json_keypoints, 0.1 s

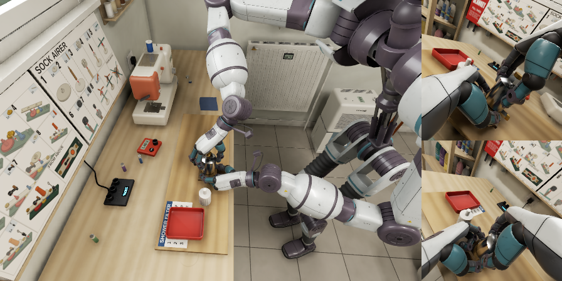R 569 -90 104, 0 0 -100, 99 16 0, 55, tips 23 16 153, 30 90 155, 6 93 155. L 563 -86 41, 39 -80 -46, -90 -43 0, 32, tips 21 -23 153, 21 -95 154, 8 -56 79. Camera 701 465 850, -17 -66 -74, -97 23 1
{"right": {"points": [569.1, -90.0, 224.4, 532.5, -96.3, 104.3, 606.1, -84.2, 104.4], "thumb": [23.1, 16.4, 153.3], "index": [30.3, 89.9, 155.0], "middle": [6.4, 92.8, 155.1]}, "left": {"points": [516.8, 9.5, 96.7, 539.7, -97.5, 41.1, 586.7, -74.8, 41.3], "thumb": [21.5, -22.7, 153.0], "index": [21.4, -94.8, 154.4], "middle": [8.4, -55.8, 78.8]}}

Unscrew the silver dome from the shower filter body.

{"right": {"points": [568.3, -91.1, 223.6, 526.4, -97.4, 103.7, 609.2, -83.9, 103.4], "thumb": [22.1, 10.4, 152.8], "index": [30.2, 96.3, 154.4], "middle": [5.9, 98.9, 154.6]}, "left": {"points": [517.5, 10.1, 96.9, 547.5, -93.5, 41.3, 580.8, -77.4, 41.5], "thumb": [25.6, -57.2, 144.1], "index": [26.3, -62.9, 146.4], "middle": [8.4, -55.0, 79.4]}}
